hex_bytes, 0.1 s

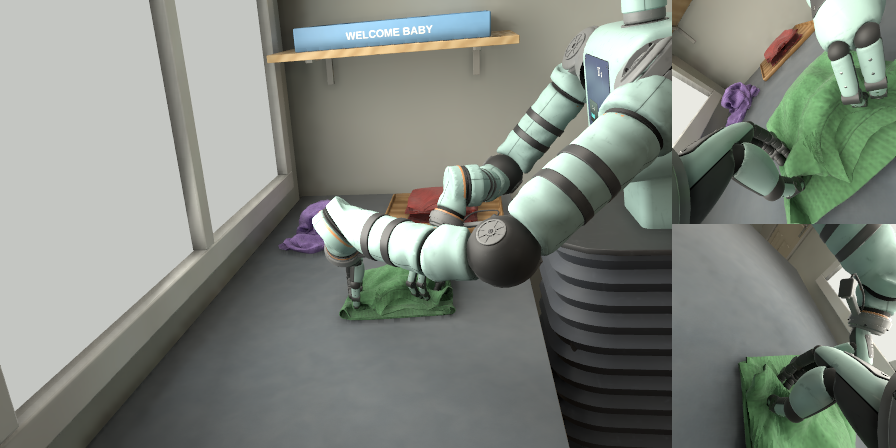R 133 487 999, 0 100 1, -83 0 -56, 16, tips 13 27 103, 18 54 105, 4 57 104. L -5 488 1003, 0 100 0, -2 0 -100, 26, tips 13 -20 105, 18 -58 105, 3 -59 105. Base. Camera 1290, -3 32 95, 100 9 0

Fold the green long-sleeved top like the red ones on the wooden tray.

800800800800800800A5980080080080080E805800800800800800800800800800AB6800800800800800800800800800800800800
